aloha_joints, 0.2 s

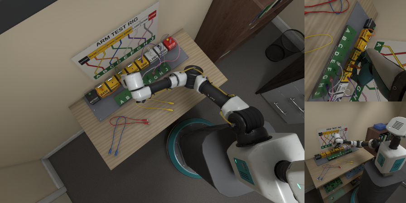R joints 17 56 102 34 -106 -7, 382 -567 172, -50 -42 -76, 86 -9 -51, 1, tips 18 34 106, 19 56 108, 7 45 63, -10 43 56, -22 42 51. Torso joints 312. Base. Camera 391 -245 1096, -7 -18 -98, -95 30 1
[0.301, 0.975, 1.776, 0.592, -1.842, -0.121, 0.01, 0.018, 0.034, 0.106, 0.019, 0.056, 0.108, 0.007, 0.045, 0.063, -0.010, 0.043, 0.056, -0.022, 0.042, 0.051, 0.312, 0.000, 0.000, 0.000]

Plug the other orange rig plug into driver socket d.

[0.241, 0.888, 1.795, 0.239, -1.754, -0.084, 0.00, 0.019, 0.045, 0.100, 0.021, 0.046, 0.102, 0.007, 0.045, 0.062, -0.010, 0.043, 0.055, -0.021, 0.042, 0.051, 0.312, 0.000, 0.000, 0.000]
